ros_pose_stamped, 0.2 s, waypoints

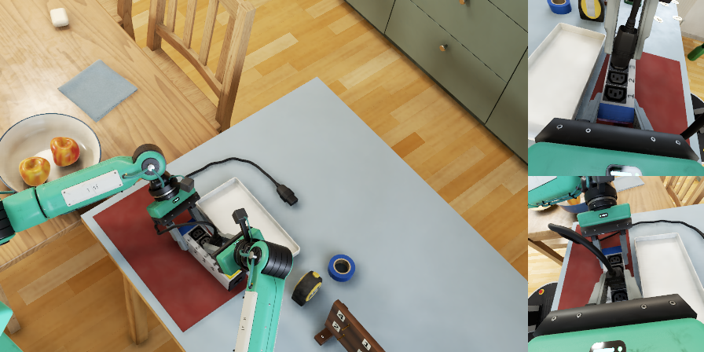R 652 -14 83, 5 73 -68, 100 -7 0, 30. L 652 53 24, -5 -72 -69, -100 7 0, 50. Camera -17 -537 1656, 47 30 -83, 66 -75 10
right_pose: {position: {x: 0.6519, y: -0.0136, z: 0.0827}, orientation: {x: -0.671, y: -0.622, z: -0.295, w: 0.274}}
right_gripper: {position: 0.0296}
left_pose: {position: {x: 0.6516, y: 0.0528, z: 0.0243}, orientation: {x: 0.627, y: -0.672, z: 0.269, w: 0.286}}
left_gripper: {position: 0.0499}

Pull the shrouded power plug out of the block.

right_pose: {position: {x: 0.6523, y: -0.0140, z: 0.0806}, orientation: {x: -0.672, y: -0.622, z: -0.294, w: 0.275}}
right_gripper: {position: 0.0202}
left_pose: {position: {x: 0.6516, y: 0.0522, z: 0.0103}, orientation: {x: 0.633, y: -0.671, z: 0.265, w: 0.281}}
left_gripper: {position: 0.0395}
